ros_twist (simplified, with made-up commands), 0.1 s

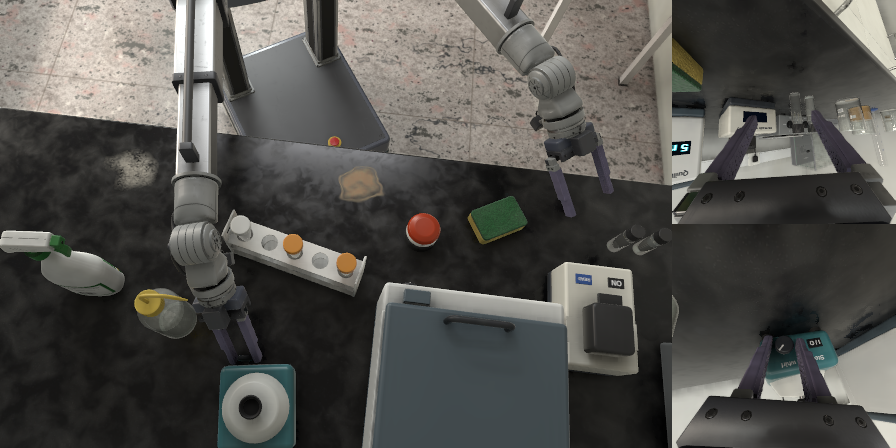R 860 -439 37, 67 -6 -74, 38 89 27, 34. L 876 252 77, 82 8 -57, -10 99 0, 80. Camera 1007 -338 980, -30 15 -94, 43 90 1

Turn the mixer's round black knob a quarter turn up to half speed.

right_twist: {linear: {x: -0.002, y: -0.003, z: -0.001}, angular: {x: -0.51, y: 0.15, z: 0.00}}
right_gripper: {position: 0.039}
left_twist: {linear: {x: 0.000, y: 0.000, z: 0.000}, angular: {x: 0.00, y: 0.00, z: 0.00}}
left_gripper: {position: 0.080}
